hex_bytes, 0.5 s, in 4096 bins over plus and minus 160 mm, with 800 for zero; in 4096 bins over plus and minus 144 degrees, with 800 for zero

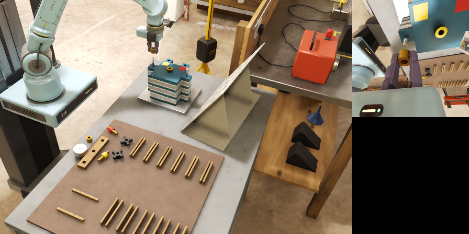R -56 736 1245, 0 100 0, 91 0 -41, 19. Base. Camera 962, 3 66 75, 100 -4 0

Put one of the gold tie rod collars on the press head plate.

8047F48E5800800800FFF800800800
